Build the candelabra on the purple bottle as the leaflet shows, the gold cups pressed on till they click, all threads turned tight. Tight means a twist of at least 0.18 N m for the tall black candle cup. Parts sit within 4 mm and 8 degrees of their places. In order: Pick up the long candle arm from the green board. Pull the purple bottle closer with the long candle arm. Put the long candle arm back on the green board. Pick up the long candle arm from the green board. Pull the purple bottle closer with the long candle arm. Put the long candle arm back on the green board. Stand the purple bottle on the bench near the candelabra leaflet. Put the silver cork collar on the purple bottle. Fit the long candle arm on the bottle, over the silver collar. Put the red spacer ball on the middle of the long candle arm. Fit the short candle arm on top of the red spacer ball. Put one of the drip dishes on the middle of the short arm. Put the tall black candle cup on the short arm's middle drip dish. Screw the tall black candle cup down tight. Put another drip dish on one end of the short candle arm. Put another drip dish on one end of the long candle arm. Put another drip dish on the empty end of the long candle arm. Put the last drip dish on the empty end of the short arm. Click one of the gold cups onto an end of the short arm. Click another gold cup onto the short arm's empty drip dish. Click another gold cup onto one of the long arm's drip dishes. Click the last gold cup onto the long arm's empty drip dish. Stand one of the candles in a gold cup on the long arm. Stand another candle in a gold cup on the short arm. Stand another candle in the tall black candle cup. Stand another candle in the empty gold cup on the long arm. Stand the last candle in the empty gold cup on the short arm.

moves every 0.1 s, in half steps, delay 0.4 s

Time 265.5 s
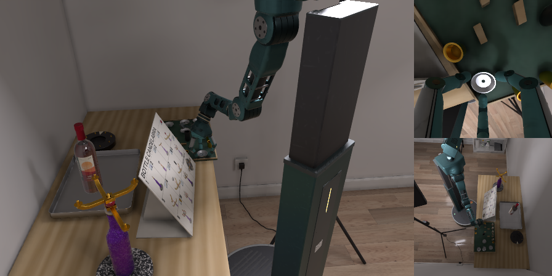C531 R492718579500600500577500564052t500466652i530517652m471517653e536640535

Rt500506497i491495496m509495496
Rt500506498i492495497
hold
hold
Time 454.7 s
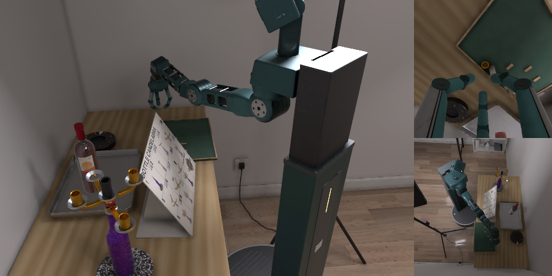C531 R441685632497600503534503406036t500473652i522513652m477513652e493640567

R500536500e498536500
R500534500e498534500
R500526500e498530500
R500516500e498524500
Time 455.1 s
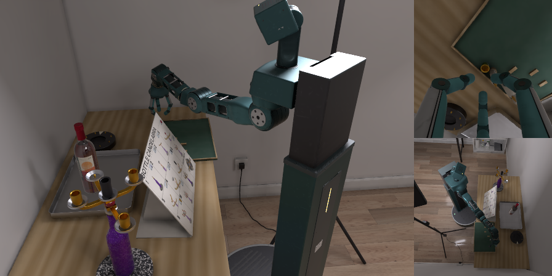C531 R441694632498600502534503406036t500473652i522513652m477513652e493649567

R500508500
hold
hold
R504514498500500498500
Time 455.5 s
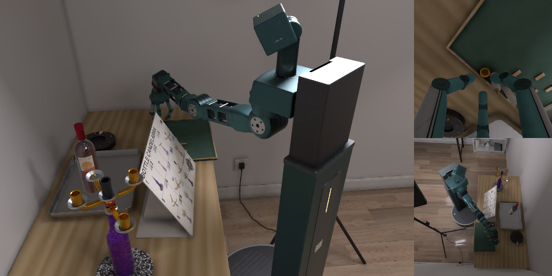C531 R441701632498600502534503406036t500473652i522513652m477513652e493656567

R506530497
R504544500
R502550500
R502548500
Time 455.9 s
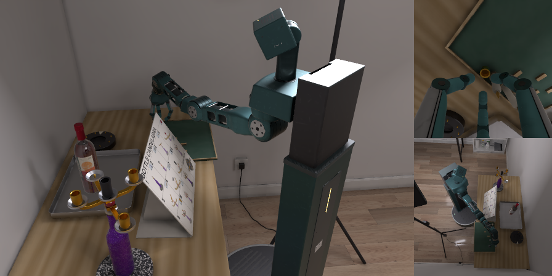C531 R441702632497600503534503406036t500473652i522513652m477513652e493657567

R500538500t500503500i498499500m502499500
R500524500t500505500i496498500m504497500
R500512500i496498500
R500506500t500505500i496498500m504497500
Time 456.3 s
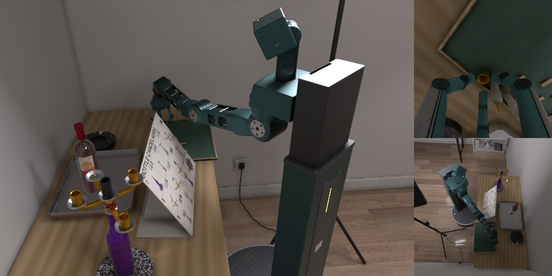C531 R442709632498600502534503406036t500473652i522513652m477513652e494662567

Rt500505500i496498500m504497500
Rt500505500i496497500m505497500
Rt500501500i499500500m501499500
Rt500509495i488493493m513493493
